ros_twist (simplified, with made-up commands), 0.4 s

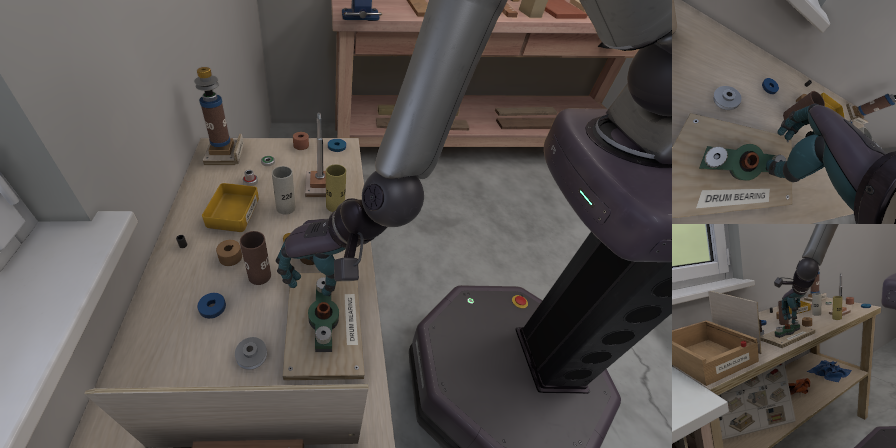R 549 114 59, 0 0 -100, 95 -30 0, 43, tips 19 14 125, 23 72 125, 6 72 125, -10 40 66, -22 39 59. Base. Camera 507 493 572, 0 -71 -70, -100 -1 2

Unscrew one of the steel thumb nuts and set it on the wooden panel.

twist: {linear: {x: -0.013, y: -0.017, z: 0.002}, angular: {x: 0.00, y: 0.01, z: -0.09}}
gripper: {position: 0.041}
thumb: {thumb_x: -0.007, thumb_y: 0.015, thumb_z: -0.002}
index: {index_x: 0.000, index_y: 0.000, index_z: 0.000}
middle: {middle_x: 0.000, middle_y: 0.000, middle_z: 0.000}
ring: {ring_x: 0.000, ring_y: 0.000, ring_z: 0.000}
little: {little_x: 0.000, little_y: 0.000, little_z: 0.000}
cmd_vel: {linear: {x: 0.000, y: 0.000}, angular: {z: 0.000}}
